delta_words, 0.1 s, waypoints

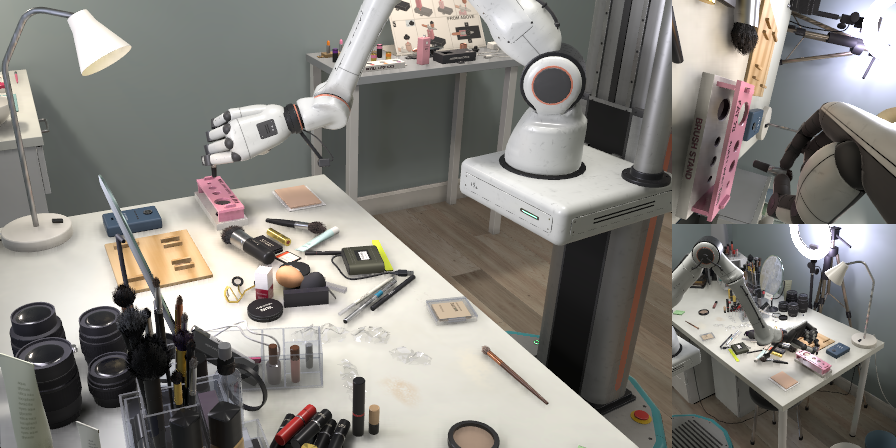R -276 560 1490, -80 42 44, -52 -8 -85, 1, tips 25 49 155, 26 80 157, 9 63 92, -14 60 82, -31 59 74. Base. Camera 1423, 0 44 90, 100 0 0

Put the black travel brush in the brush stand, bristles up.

R left 8 down 12 away 8 tipaway 5 ccw 4 tipleft 1 close 1t501505498i501496498m500500500r499500500l500500500 B500500500
